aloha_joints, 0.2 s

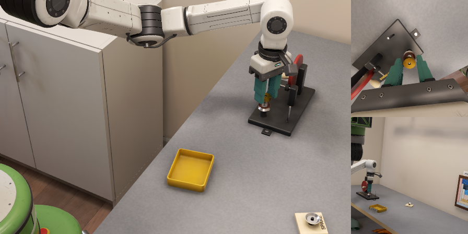R joints 100 -54 -117 81 -48 -106 -132, 737 347 84, 0 0 -100, -56 -83 0, 35. Torso joints 466. Base. Camera 945 -782 914, -29 72 -63, 92 38 1
[1.738, -0.940, -2.049, 1.413, -0.841, -1.847, -2.296, 0.37, 0.466, 0.000, 0.000, 0.000]

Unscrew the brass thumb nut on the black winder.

[1.717, -0.994, -1.964, 1.401, -0.917, -1.795, -1.863, 0.37, 0.466, 0.000, 0.000, 0.000]
